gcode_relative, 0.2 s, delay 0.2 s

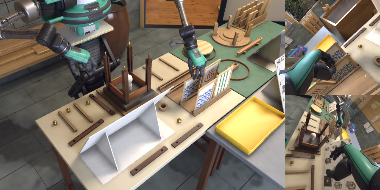R 433 -278 323, -1 0 -100, 41 91 -1, 38, tips 15 21 124, 24 73 125, 6 73 125, -10 40 66, -21 39 59. L 628 216 164, -1 1 -100, -99 14 1, 0, tips 17 -45 121, 22 -61 124, 5 -58 122, -10 -41 66, -22 -39 60. Base. Camera 1241 -667 980, -55 49 -67, 66 75 1

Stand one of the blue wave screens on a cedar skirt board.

T1 G91 G1 X0.0 Y0.0 Z0.0 A0.0 B0.0 C0.0 S37.7
T2 G91 G1 X-2.3 Y-3.0 Z17.6 A-0.1 B0.0 C-2.1 S0.0
